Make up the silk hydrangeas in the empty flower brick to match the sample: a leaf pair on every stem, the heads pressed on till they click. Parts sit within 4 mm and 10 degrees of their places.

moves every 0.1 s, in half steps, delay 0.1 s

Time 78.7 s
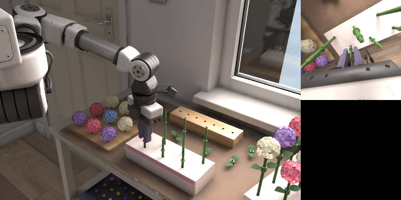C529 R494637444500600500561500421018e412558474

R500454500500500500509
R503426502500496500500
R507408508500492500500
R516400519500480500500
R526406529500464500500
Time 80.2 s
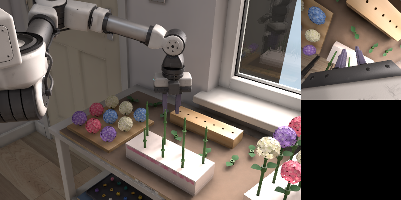C529 R518634471500600499598500521027e431553476

R519574522501474498500
R508556509501488498500
R503530502
hold
R500500500500500500500
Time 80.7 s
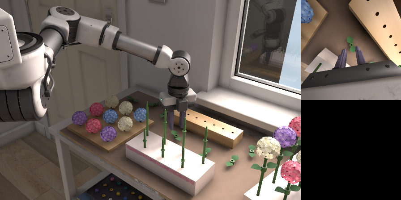C529 R521646474500600500594500533027e435560477

hold
hold
R502512501500498500500
R502526501500494500500
R502538501500494500500
R502540501
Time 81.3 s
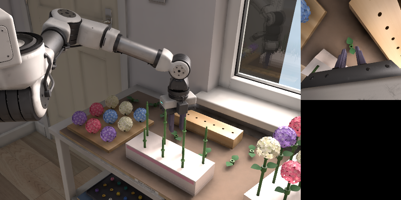C529 R521651475500600500593500536027e436563477

R500534500
R501528498
R500516500
hold
hold
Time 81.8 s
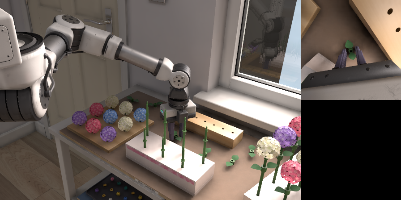C529 R521657475500600500593500536027e437566478

R500500500500498500482
R500500500
hold
hold
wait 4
R500480497
